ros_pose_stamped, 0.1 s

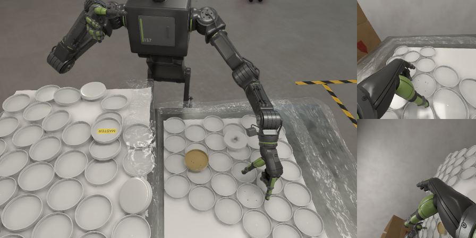R 410 -84 480, 44 89 14, 90 -44 -3, 96, tips 15 -12 123, 21 106 124, 4 106 125, -13 107 122, -28 104 102. L 713 437 81, 30 -37 -88, -78 -62 0, 69, tips 15 10 124, 15 -104 124, 6 -43 74, -10 -40 66, -22 -39 59. Camera 1166 217 880, -67 -7 -74, -11 99 1
right_pose: {position: {x: 0.4104, y: -0.0837, z: 0.4802}, orientation: {x: -0.560, y: -0.338, z: -0.637, w: 0.408}}
right_gripper: {position: 0.0960}
right_thumb: {thumb_x: 0.0149, thumb_y: -0.0120, thumb_z: 0.1231}
right_index: {index_x: 0.0211, index_y: 0.1056, index_z: 0.1242}
right_middle: {middle_x: 0.0039, middle_y: 0.1063, middle_z: 0.1253}
right_ring: {ring_x: -0.0126, ring_y: 0.1067, ring_z: 0.1216}
right_little: {little_x: -0.0282, little_y: 0.1043, little_z: 0.1022}
left_pose: {position: {x: 0.7135, y: 0.4372, z: 0.0815}, orientation: {x: 0.874, y: -0.421, z: 0.220, w: 0.103}}
left_gripper: {position: 0.0689}
left_thumb: {thumb_x: 0.0151, thumb_y: 0.0102, thumb_z: 0.1236}
left_index: {index_x: 0.0154, index_y: -0.1039, index_z: 0.1243}
left_middle: {middle_x: 0.0061, middle_y: -0.0435, middle_z: 0.0744}
left_ring: {ring_x: -0.0097, ring_y: -0.0397, ring_z: 0.0659}
left_little: {little_x: -0.0216, little_y: -0.0388, little_z: 0.0594}

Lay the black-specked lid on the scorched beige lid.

right_pose: {position: {x: 0.4101, y: -0.0834, z: 0.4804}, orientation: {x: -0.559, y: -0.339, z: -0.638, w: 0.408}}
left_pose: {position: {x: 0.7140, y: 0.4371, z: 0.0758}, orientation: {x: 0.875, y: -0.419, z: 0.222, w: 0.103}}
left_gripper: {position: 0.0684}
left_thumb: {thumb_x: 0.0152, thumb_y: 0.0095, thumb_z: 0.1234}
left_index: {index_x: 0.0155, index_y: -0.1042, index_z: 0.1243}
left_middle: {middle_x: 0.0061, middle_y: -0.0438, middle_z: 0.0747}
left_ring: {ring_x: -0.0098, ring_y: -0.0392, ring_z: 0.0651}
left_little: {little_x: -0.0215, little_y: -0.0388, little_z: 0.0594}
